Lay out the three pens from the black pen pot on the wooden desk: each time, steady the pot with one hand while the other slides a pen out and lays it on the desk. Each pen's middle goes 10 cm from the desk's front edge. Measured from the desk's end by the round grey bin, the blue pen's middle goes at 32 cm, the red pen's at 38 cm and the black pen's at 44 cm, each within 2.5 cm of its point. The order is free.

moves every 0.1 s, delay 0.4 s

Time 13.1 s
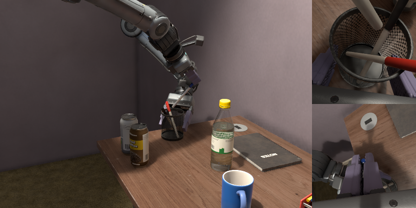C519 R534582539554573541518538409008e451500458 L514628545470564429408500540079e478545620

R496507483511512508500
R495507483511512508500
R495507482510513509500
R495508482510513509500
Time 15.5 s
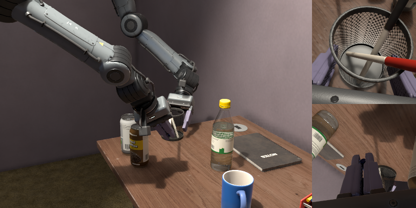C519 R509611487546580539411545513008e419509448 L514628545470564429408500540079e477545620

R482518484504516509500
R484517487503516509500
R486516489502516508500
R490515491502516508500
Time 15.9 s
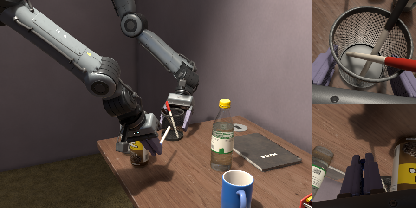C519 R500619478543583535412531536008e414510448 L514628545470564429408500540079e478545620

R491514493502517508500
R494512494502517508500
R494511495502517508500
R496508497501517507500
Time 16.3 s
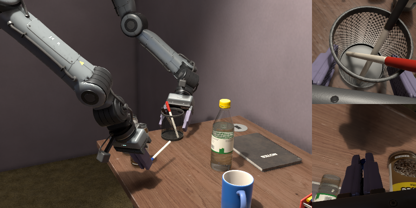C519 R493627472540587529420517558008e412512449 L514628545470564429408500540079e478545620

R497507498500516507500
R498507498500515506500
R500505498500513505500
R499503499500509504500
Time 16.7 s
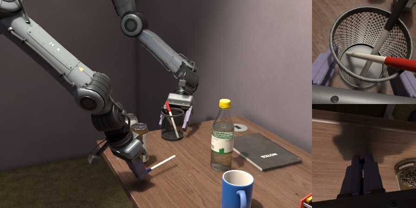C519 R490632469535591522436506577008e412515451 L514628545470564429408500540079e478545620

R499501499500506502512
hold
R500500500
hold
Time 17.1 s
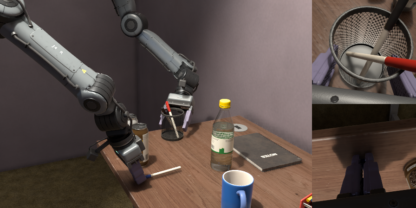C519 R489635468531594515455501589008e413518453 L514628545470564429408500540079e478545620

hold
hold
hold
hold
